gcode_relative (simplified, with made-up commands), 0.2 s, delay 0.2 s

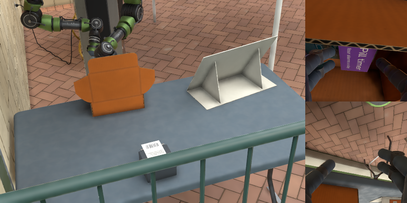R 231 -26 780, 35 26 -90, -59 81 0, 69, tips 0 -43 145, 12 43 147, -12 42 146. L 527 42 781, 44 0 -90, 0 100 0, 66, tips 0 41 145, 12 -41 147, -12 -42 147. Base. Camera 2191 -147 1876, -81 16 -57, 23 97 -5

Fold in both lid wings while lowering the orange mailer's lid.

T1 G91 G1 X0.0 Y0.0 Z0.0 A0.0 B0.0 C0.0 S69.1
T2 G91 G1 X0.8 Y0.1 Z28.5 A0.0 B0.0 C0.0 S66.3
